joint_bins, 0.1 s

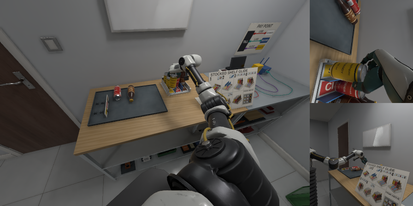R joints 34 60 74 65 -66 -61, 531 -651 181, 32 -45 -84, 83 56 1, 34, tips 16 13 125, 17 79 126, 6 45 63, -10 43 56, -22 42 51. Torso joints 357. Base. Head -40 43. Camera 70 -60 602, 54 -47 -70, -64 -77 2

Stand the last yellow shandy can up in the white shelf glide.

129 128 127 128 128 127 51 128 128 128 128 128 128 128 128 128 128 128 128 128 128 128 128 128 128 128 128 128
